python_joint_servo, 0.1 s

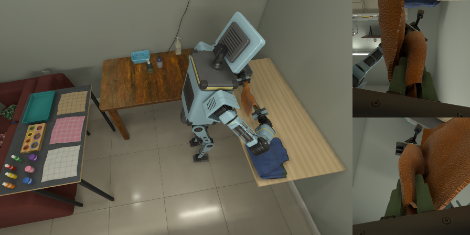R joints 65 49 -90 97 -2 42 19, 395 -71 967, 0 100 -2, -81 -2 -59, 14. L joints 68 53 -95 96 1 46 39, 393 106 964, -1 -100 -4, 97 -2 23, 14. Torso joints 505. Base. Camera -341 -901 2207, 5 55 -83, 99 -15 -4
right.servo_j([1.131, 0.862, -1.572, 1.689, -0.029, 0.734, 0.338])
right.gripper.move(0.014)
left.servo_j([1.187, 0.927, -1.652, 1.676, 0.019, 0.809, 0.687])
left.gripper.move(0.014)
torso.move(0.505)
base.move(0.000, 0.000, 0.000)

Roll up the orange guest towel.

right.servo_j([1.133, 0.868, -1.576, 1.691, -0.030, 0.730, 0.345])
right.gripper.move(0.008)
left.servo_j([1.192, 0.931, -1.658, 1.678, 0.015, 0.805, 0.698])
left.gripper.move(0.007)
